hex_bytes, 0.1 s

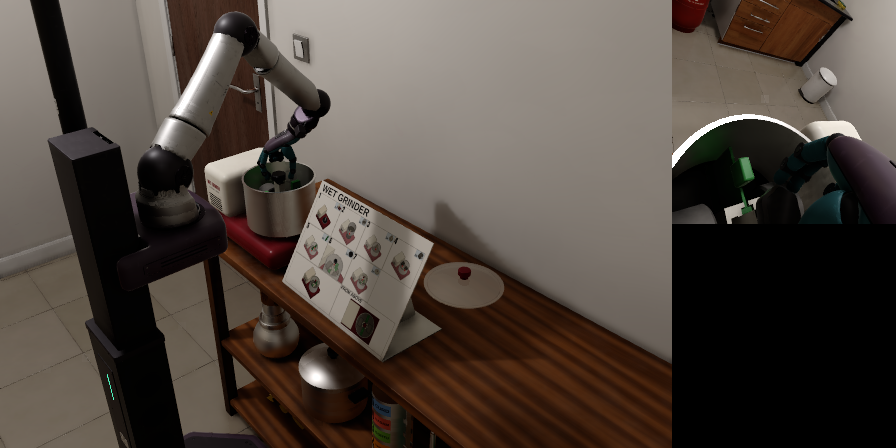R -185 818 1721, 0 100 1, -99 0 13, 50, tips 15 14 124, 24 80 126, 7 80 126, -10 41 66, -21 39 60. Base. Camera 1054, -1 50 87, 100 3 0

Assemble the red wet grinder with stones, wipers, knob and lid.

8037FC80580F8015687A8800800800800800800800800800800800800800800800800800800
